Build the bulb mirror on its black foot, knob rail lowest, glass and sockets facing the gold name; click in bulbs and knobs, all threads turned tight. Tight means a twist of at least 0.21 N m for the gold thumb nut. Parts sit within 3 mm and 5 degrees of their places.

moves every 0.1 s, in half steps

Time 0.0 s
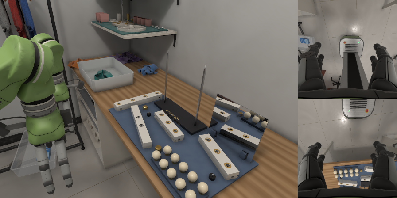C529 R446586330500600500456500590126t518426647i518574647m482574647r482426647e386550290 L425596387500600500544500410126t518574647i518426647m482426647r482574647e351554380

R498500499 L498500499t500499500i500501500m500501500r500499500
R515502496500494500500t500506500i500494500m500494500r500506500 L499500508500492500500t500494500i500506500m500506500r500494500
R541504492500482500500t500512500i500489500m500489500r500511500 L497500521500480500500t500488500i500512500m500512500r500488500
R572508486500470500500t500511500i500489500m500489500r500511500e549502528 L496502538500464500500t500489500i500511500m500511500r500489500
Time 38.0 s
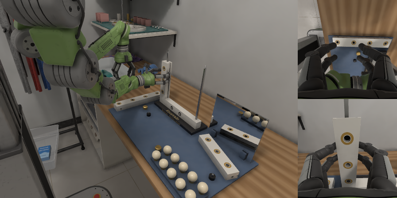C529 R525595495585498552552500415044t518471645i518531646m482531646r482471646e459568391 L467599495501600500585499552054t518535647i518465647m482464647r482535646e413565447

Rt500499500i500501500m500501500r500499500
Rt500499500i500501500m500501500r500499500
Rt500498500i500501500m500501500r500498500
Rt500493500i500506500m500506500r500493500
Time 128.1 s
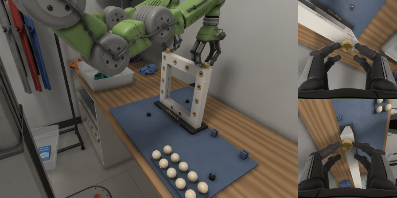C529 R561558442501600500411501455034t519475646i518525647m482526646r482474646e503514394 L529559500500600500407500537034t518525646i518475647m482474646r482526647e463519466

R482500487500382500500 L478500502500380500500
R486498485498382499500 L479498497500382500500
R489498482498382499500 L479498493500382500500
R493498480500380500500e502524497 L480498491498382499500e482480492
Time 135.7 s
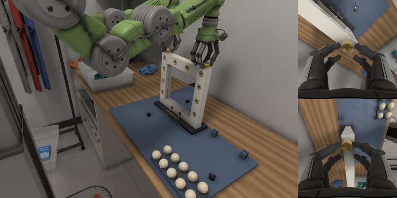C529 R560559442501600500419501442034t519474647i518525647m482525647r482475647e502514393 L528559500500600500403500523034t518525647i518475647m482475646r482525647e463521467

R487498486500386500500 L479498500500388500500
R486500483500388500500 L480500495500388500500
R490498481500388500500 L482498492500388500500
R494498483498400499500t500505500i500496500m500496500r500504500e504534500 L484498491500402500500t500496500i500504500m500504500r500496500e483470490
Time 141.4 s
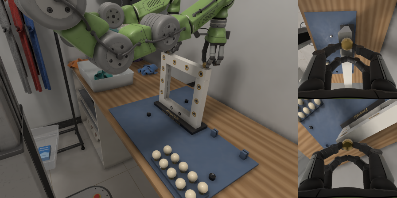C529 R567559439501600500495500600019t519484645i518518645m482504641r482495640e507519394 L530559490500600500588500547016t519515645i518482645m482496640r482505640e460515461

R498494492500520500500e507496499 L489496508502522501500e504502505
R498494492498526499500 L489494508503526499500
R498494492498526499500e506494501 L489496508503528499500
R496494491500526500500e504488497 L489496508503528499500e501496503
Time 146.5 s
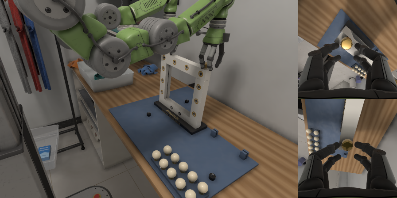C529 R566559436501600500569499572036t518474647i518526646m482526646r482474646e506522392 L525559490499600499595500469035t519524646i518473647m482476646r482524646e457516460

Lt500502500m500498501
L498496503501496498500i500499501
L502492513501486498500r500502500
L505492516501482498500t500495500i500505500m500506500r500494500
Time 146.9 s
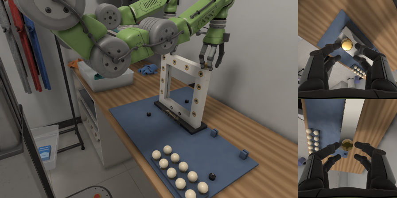C529 R566559436501600500569499572036t518474647i518526646m482526646r482474646e506522392 L526559491500600499596500473034t519526646i518475647m482475647r482525647e457516461

Lt500489500i500511500m500512500r500488500
L499496502503496499500t500489500i500512500m500512500r500487500
Lt500498499i500505498m500504498r500496498
Lt500486493i500526487m500521489r500478488
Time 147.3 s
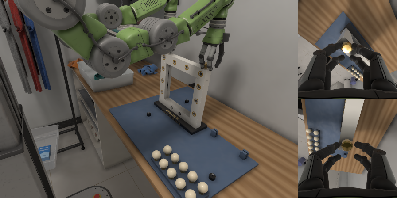C529 R566559436501600500569499572036t518474647i518526646m482526646r482474646e506522392 L526558493500600501598500478022t519518647i518480648m482486646r482514647e458516461

Lt500471482i500545469m500538472r500462472
Lt500463475i500552458m500543464r500458464
Li500551460m500537469r500463469
Lt499463476i500552459m500539469r500462469
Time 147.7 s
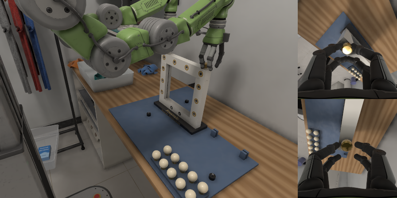C529 R566559436501600500569499572036t518474647i518526646m482526646r482474646e506522392 L527559493500600501598500478015t519515644i518483645m482495640r482504640e458516461

hold
hold
hold
L496492491499512497500
L493492492498522499500
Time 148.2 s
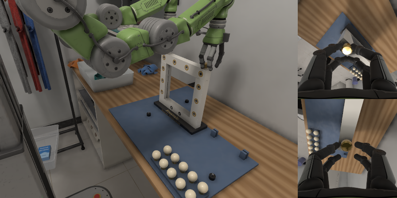C529 R566559436501600500569499572036t518474647i518526646m482526646r482474646e506522392 L526559493500600500596500473014t518514644i518484645m482495641r482504641e458516461

L493492492500526500500
L493492492501528498500e503504502
L495492493501528498500e502504501
L495492493500528500500e502496501
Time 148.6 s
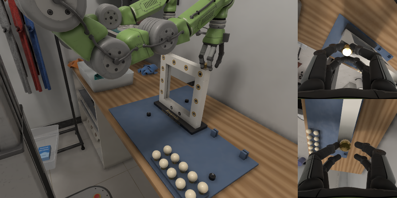C529 R566559436501600500569499572037t518473647i518526646m482526646r482474646e506522392 L525559494500600501589500455000t519502639i518493643m482497641r482503640e457516461

L495492493498528499500t500466477i500551459m500539466r500461467e500494500
L496490491499528497500t500477484i500545462m500539466r500461467e502500501
L498490495501528498500e503502502
L496492495501528498500t499513508i500495504m500492506r500509507e503500502
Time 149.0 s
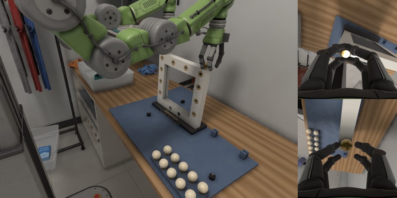C529 R566559436501600500569499572036t518474647i518526646m482526646r482474646e506522392 L525559493500600500578500438000t519501639i518492644m482497642r482503641e456517461

L494492499500530500500t499508506i500504500m500500502r500501503e501496503
L493496501500528500500t499491496i500527485m500521488r500478488
L495498502500528500500t500473482i500543466m500535472r500462469
Re505498503 L495498502500528500500t500478486i500537474m500528479r500465475e504504505
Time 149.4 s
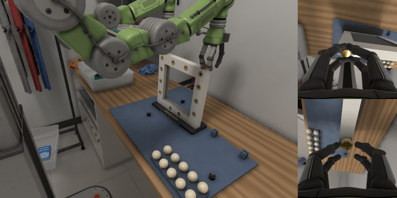C529 R566559436501600500569499572036t518474647i518526646m482526646r482474646e506522392 L524559494500600500563500423000t519503642i518493645m482500642r482507644e456516461

L494496503500526500500t500485492i500528482m500520487r500472483
L494498503503526499500t499492496i500520489m500512493r500480490
L493498505503528499500t499497499i500512494m500505498r500487494
L492498507501528498500t499499500i500509496m500500501r500490496
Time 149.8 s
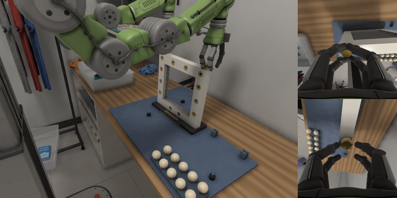C529 R566559436501600501569499572036t518474647i518526646m482526646r482474646e506522392 L524558494500600500547500412000t519504643i518492646m482501641r482511646e456516461

L493498508500526500500t499501501i500506497m500497502r500491497
L493498508500526500500t499502501i500504498m500494503r500493497
L493500508500528500500i500503498m500492504r500494497
L492500509500528500500t499502501i500504499m500493505r500493498
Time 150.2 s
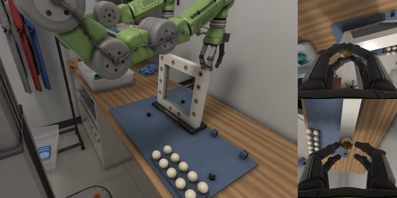C529 R566559436501600501569499572036t518474647i518526646m482526646r482474646e506522392 L524558494500600500529500404000t519505644i518491646m482503640r482513647e455514462

L492500509503528499500t499503501i500503499m500492505
L492500509503526499500m500491505r500493498
L494500506500516500500t499502501i500501500
Lm500495502
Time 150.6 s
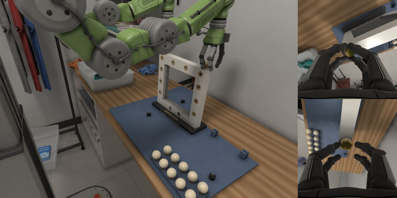C529 R566559436501600501569499572036t518474647i518526646m482526646r482474646e506522392 L524558496500600500515500401000t520508645i518493646m482495645r482512647e455513462

L493500501
Lr500495499
L496498500m500499501
hold
Lr500495498
hold
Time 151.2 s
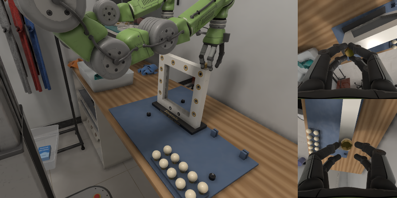C529 R566559436501600500569499572036t518474647i518526646m482526646r482474646e506522392 L524558496500600500515500401000t520508646i518493646m482493646r482512648e455513462

hold
Lt499504501i500497501m500497501r500498499
Lt499511501i500489501m500489501r500506499
Lt499516501i500483501m500483501r500512499
Lt499516501i500484500m500484500r500512499
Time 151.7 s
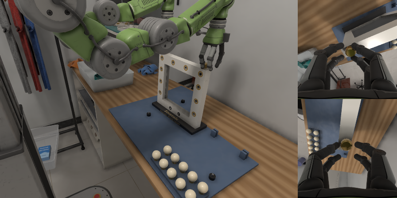C529 R566559436501600500569499572036t518474647i518526646m482526646r482474646e506522392 L523558496500600500515500401023t519520647i518481647m482481647r482520647e455513462

Lt499512500r500511499
Lt500504500r500505500
hold
Lt500499500r500499500
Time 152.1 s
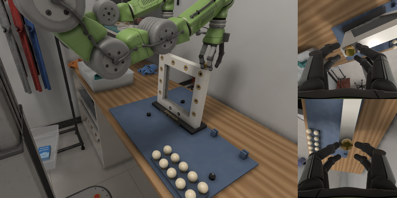C529 R566559436501600500569499572036t518474647i518526646m482526646r482474646e506522392 L523558496500600500515500401037t519527647i518474647m482474647r482527647e455513462

Lt500499500r500499500
hold
hold
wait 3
L499500497
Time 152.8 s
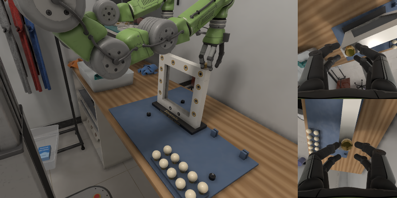C529 R566559436501600500569499572036t518474647i518526646m482526646r482474646e506522392 L523558496500600500515500401036t519526647i518474647m482474647r482526647e455513462

hold
L497498496
hold
L497498498
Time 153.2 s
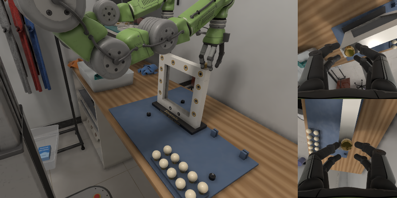C529 R566559436501600500569499572036t518474647i518526646m482526646r482474646e506522392 L524558496500600500515500401036t519526647i518474647m482474647r482526647e455513462

R497492498 L497494498
R497480498 L496482500e507498504
R497468498 L496472500e509496505
R497466498e505484503 L496468500e509492505
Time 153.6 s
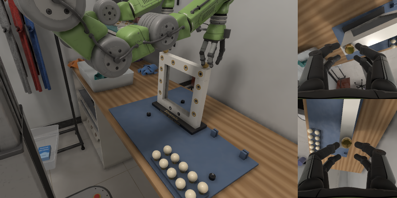C529 R566554436501600500569499572036t518474647i518526646m482526646r482474646e506519392 L523554496500600500515500401036t519526647i518474647m482474647r482526647e456512462

R497472498 L497472498e509492505
R497486498 L497484498
hold
hold
hold
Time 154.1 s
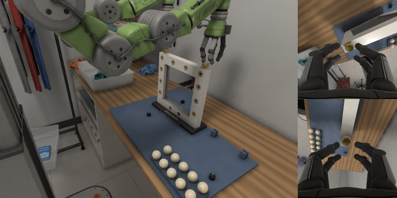C529 R566552436501600500569499572036t518474647i518526646m482526646r482474646e507517392 L523551496500600500515500401036t519526647i518474647m482474647r482526647e456511463

hold
R496498500500482500500t500505500i500496500m500496500r500504500 L497502496500480500500t500496500i500505500m500505500r500496500
R492500502500462500500 L498504495500456500500t500495500r500495500
R488502505500442500500i500496500m500496500r500504500 L499506493500434500500t500499500i500502500m500502500r500498500
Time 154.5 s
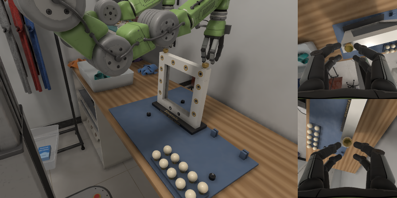C529 R565552437501600500554499584028t518478647i518523646m482523646r482477646e506516392 L523552495500600500536500407029t519522646i518477647m482478647r482523647e457513463

R487502507500426500500t500510497i500486496m500486496r500514496 L499508493500420500500t500489497i500516495m500517495r500483495
R487502507500418500500t500501500i500499500m500499500r500501500 L498514492499428502500t500499500i500501500m500501500r500499500e506518501
R487504507500422500500i500502501m500502501r500498501 L498520495499448502500t500490497i500513496m500514495r500487496e506518501
R488514505498440499500 L497526496500474500500t500504502i500494502m500494502r500506502e503522502
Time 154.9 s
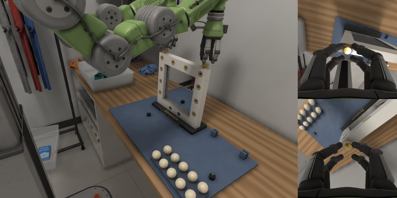C529 R563554439500600501500499600023t518480646i518520646m482520646r482480646e505514392 L524556494499600500574500433012t519515645i518487644m482488644r482513644e457517462

R492522502498462499500 L497528498r500506502e500522500
R496522500500482500500t500499500e498506499 L498514499e503512502
R497522498t500503500i500498500m500498500r500502500e500510500 L498504499500500500500t500497500i500501501m500502501r500498501e503502502
R497514498t500505500i500496500m500496500r500504500 Lt500494499i500504500m500505500r500495500
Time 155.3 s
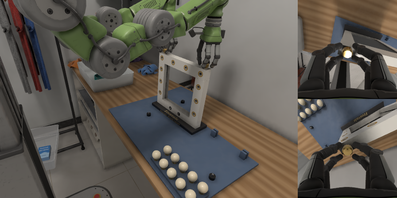C529 R562559439500600500487500599022t518481647i518520646m482520646r482480646e503516392 L524559494499600500575500434021t519518647i518481647m482482647r482518647e457519462

Rt500505500i500495500m500496500r500504500 Lt500494500i500505500m500506500r500495500
Rt500505500i500495500m500496500r500504500 Lt500495500i500505500m500506500r500495500
Rt500505500i500495500m500496500r500504500 Lt500495500i500505500m500505500r500495500
Rt500505500i500495500m500496500r500504500 Lt500495500i500505500m500506500r500495500
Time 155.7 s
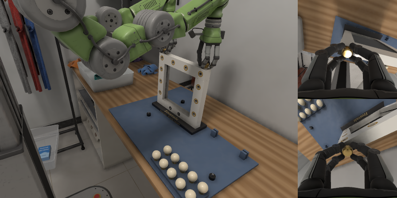C529 R562559439500600500487500599010t518488647i518514646m482515646r482485646e503517392 L524559494499600500575500434008t519511647i518487647m482489647r482512647e457519462

Rt500505500i500495500m500496500r500504500 Lt500495500i500505500m500506500r500494500
Rt500505500i500495500m500495500r500504500 L497498498t499500500i500505500m500506500r500495500
Rt501500500i500500499r500504500 Lt500501500i500505500r500494500
Rt500499499i500501499m500495500r500504500 Lt500492496i500510495m500512494r500489495
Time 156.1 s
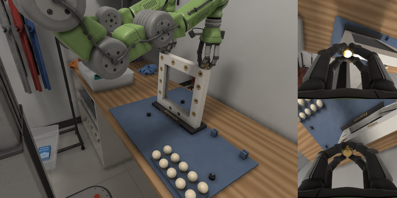C529 R562559439500600500487500599005t519491647i518511646m482510646r482490646e503517392 L524559494499600500575500434003t519511647i518491647m482493648r482508648e457519462

Rm500495500r500505500 Lt500475486i500531480m500532478r500468479
Ri500501500m500495500r500505500 Lt500463474i500546460m500546458r500454458
Rm500498500r500503500 Lt499465472i500548454m500548452r500451451
Rt500514494i500480491m500480489r500520489 Lt499467473m500547453r500451452
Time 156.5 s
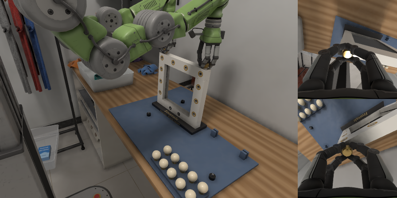C529 R562559439500600500487500599006t518490646i518512646m482507647r482493647e503517392 L524560494499600499575500434000t519500642i518494645m482497645r482506646e457519462

Rt500524487i500466480m500467477r500533477 Lt499470476
Rt500520489i500473484m500470480r500528481 Lm500546454
Rt500521487i500472481m500466476r500532477 Lt499472478
Rt499524484i500468477m500462471r500536472
Rt499500502i500501503m500501501r500500502
Li500549453
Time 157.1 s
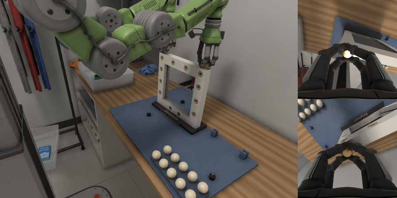C529 R562559439500600500487500599000t519494645i518505644m482506646r482495646e503517392 L524559494499600500575500434000t520499641i518492646m482497645r482506646e457519462

Rt499497501i500500502r500501501 Lt499476482i500545461m500542462r500455460
Rt500507496i500490495m500487494r500512494 Lt499480487i500540470m500537471r500460469
Rt500524486i500469479m500465477r500533477 Lt499481488i500539471m500536472r500461471
Rt500536473i500456460m500452456r500547456 Lt499481487i500540468m500539469r500459467
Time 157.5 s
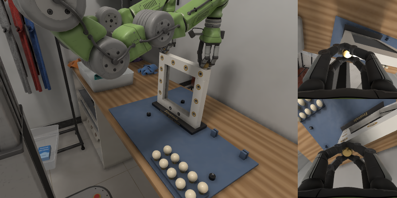C529 R562559439500600500487500599000t519494646i518505645m482506646r482496646e503517392 L524559494499600500575500434000t520498641i518493646m482497645r482506646e457519462

Rt499537470i500454454m500450450r500549450 Lt499478484i500544462m500542463r500455461
Rt499535471i500454456m500452452r500546453 Lt499477483i500546460m500543461r500454459
Rt499524482i500465472m500462469r500535470 Lt499488491i500535473m500532475r500465473
Rt499500497i500494495m500492493r500505494 Lt499510502i500508493m500503495r500494493
Rt499481502i500518502m500517501r500480502 Lt499526506i500485499m500480501r500517500
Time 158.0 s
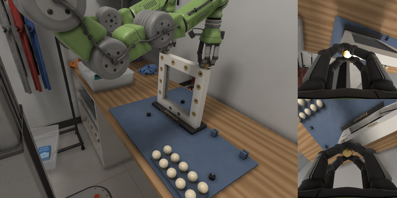C529 R562559439500600500487500599000t519494644i518504644m482505645r482498644e503517392 L524559494499600500575500434000t520499640i518492646m482497644r482507645e457519462

Rt499480503i500522503m500521502r500476503 Lt499527507i500482500m500477502r500519501
Rt500483502i500523503m500522502r500476503 Lt499521504i500479502m500479503r500517502
Rt500494501m500511501r500488501 Lt499508501i500490501r500509501
Ri500504500m500503500r500496500 Lt499501501i500497501m500496501
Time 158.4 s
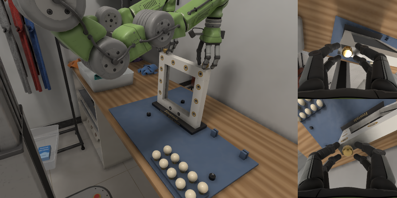C529 R562559439500600500488500599037t519474647i518527646m482526646r482473647e503517392 L524559494499600500575500434038t519527647i518473646m482475646r482525646e457519462

R498500499500498500500i500499500r500501500 Lt500499500m500499500
R503498499500488500500r500501500 Li500501500
R509496500500478500500
R511496501500474500500
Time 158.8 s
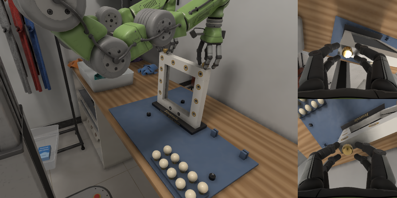C529 R564559439500600500479500598036t518474647i518526646m482526647r482474647e504516393 L524559494499600500575500434036t519526647i518474647m482474646r482526646e457519462

R510498503500474500500
R509496505501474498500
R507496504501480498500
R504498497500518500500
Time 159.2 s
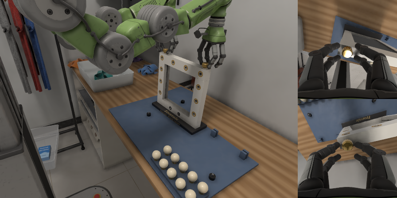C529 R566559441500600500462500592036t518474647i518526646m482526647r482474647e506513394 L524559494499600500575500434036t519526647i518474646m482474646r482526646e457519462

R502498492500552500500t500504499i500498500m500497500r500503500
R500498491500544500500t500510499i500493500m500492500r500508500
Rt500513500i500489501m500488500r500512500
Rt500510500i500489500m500488500r500512500
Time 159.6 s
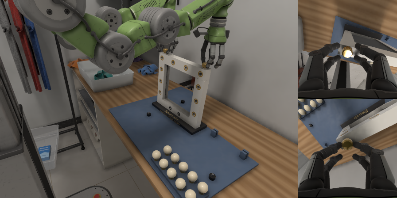C529 R567558439500600500487500599024t519481647i518521647m482519647r482481647e507515394 L524559494499600500575500434036t519526647i518474646m482474646r482526646e457519462

Rt500507497i500490496m500490496r500509496
R496500500t500523487i500467481m500472483r500528483
Rt500536476i500451463m500459467r500541467
Rt500539472i500448458m500462467r500538467
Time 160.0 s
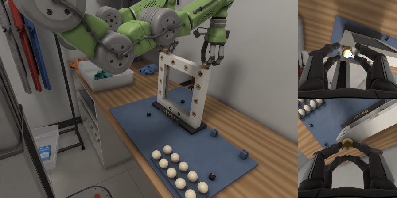C529 R567559439500600500487500599019t519483646i518519646m482505640r482495640e507515394 L524559494499600500575500434036t519526647i518474646m482474646r482526646e457519462

Rt500541472i500447458m500462469r500538469
Rt499540473
hold
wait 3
L496498500
